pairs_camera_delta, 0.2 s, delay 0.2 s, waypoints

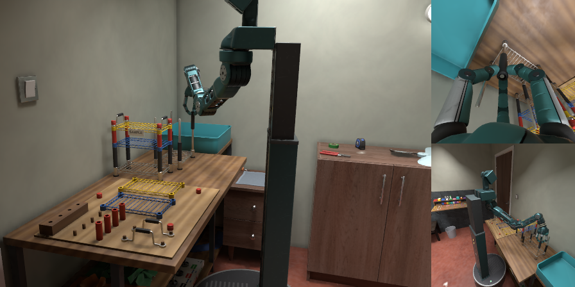R -127 -175 2074, -4 96 28, -17 27 -95, 16, tips 0 -17 152, 14 8 152, -14 8 152. Base. Camera 603, 2 -97 -24

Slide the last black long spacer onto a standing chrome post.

position x=+2 y=+36 z=+7 rotation rx=+10.0 ry=-2.7 rz=+11.5 grip=-15 thumb thumb_x=+0 thumb_y=+4 thumb_z=-2 index index_x=-2 index_y=-4 index_z=-1 middle middle_x=+3 middle_y=-4 middle_z=-1
